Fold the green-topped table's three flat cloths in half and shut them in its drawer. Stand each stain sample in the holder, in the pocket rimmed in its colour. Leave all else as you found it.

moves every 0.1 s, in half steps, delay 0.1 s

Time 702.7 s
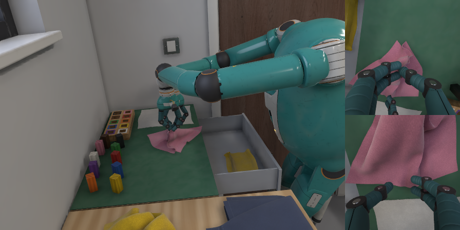C524 R490643545496600500400496495029t500476644i512522646m488522646e553585589 L485630508500600500405500470000t500502644i512490644m488490646e521565442

R496500500501500497500
R496502500
R494502501
R494502501499500498500m500501500
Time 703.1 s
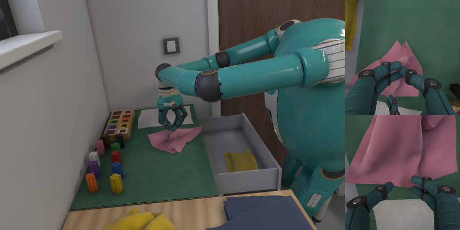C524 R489643545498600500400498496033t500474645i512525646m488524647e552585587 L485630508500600500405500470000t500502644i512490644m488490646e521565442

R494502501
R496502500
R496502500
R496502500501500497500
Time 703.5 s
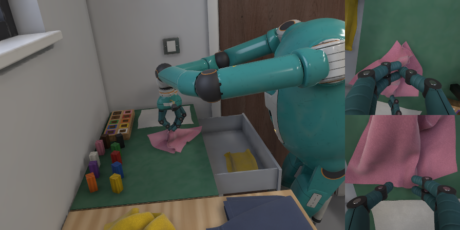C524 R488644545499600500400499496034t500474645i512525646m488525647e551584586 L485630508500600500405500470000t500502644i512490644m488490646e521566442

hold
R497500499
hold
hold
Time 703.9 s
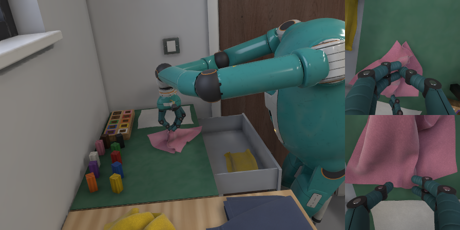C524 R487644545500600500400500495034t500474645i512525646m488525647e550584584 L485630508500600500405500470000t500502644i512490644m488490646e521566442

hold
R502504499t500501500i500499500m500499500
R502506499500502500500t500507499i500495499m500494499
R504510498t500502500i500498500m500498500
R504512498500504500500t500508498i500493499m500493499
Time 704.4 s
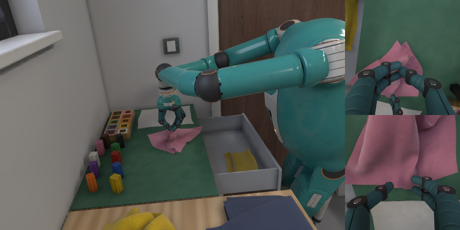C524 R487645545500600500400500496031t500476645i512524646m488524646e551584584 L485630508500600500405500470000t500502644i512490644m488490646e521566442

R506514498500504500500t500499501i500500501m500501501
R504512498500504500500t500498501
R502512499m500503500
R500512500m500501500
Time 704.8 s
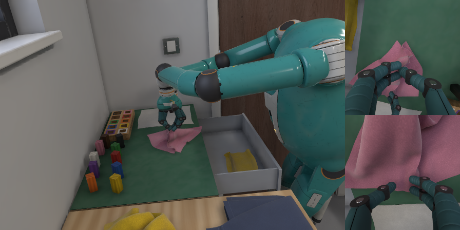C524 R488647544500600500400500499026t500478645i512521647m488521647e551586584 L485630508500600500405500470000t500502644i512490644m488490646e521566442

R500510500i500501500
R500506500
hold
hold
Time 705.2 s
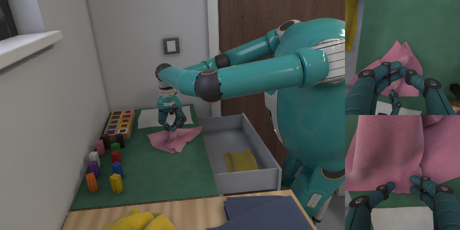C524 R488649544500600500400500499028t500477645i512522647m488522647e551587584 L485630508500600500405500470000t500502644i512490644m488490646e521566442

hold
R500502500
R500506500
R500508500
R500508500
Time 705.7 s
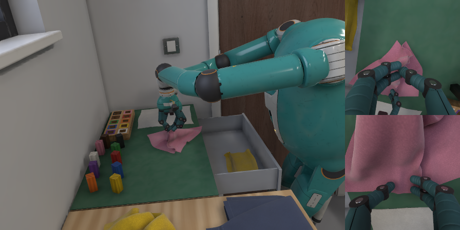C524 R488650544500600500400500499028t500477645i512522647m488522647e551587584 L485630508500600500405500470000t500502644i512490644m488490646e521565442

R502510499
hold
R502508499
hold
hold
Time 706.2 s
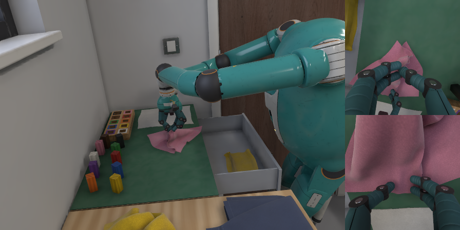C524 R488650544500600500400500499029t500477645i512522647m488522647e551587584 L486630508500600500405500470000t500502644i512490644m488490646e521566443

Ri500501500
R502506499m500501500
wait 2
R500506500t500504500i500495500m500495500
hold
R500508500t500505500
Rt500500499i500495500m500495500
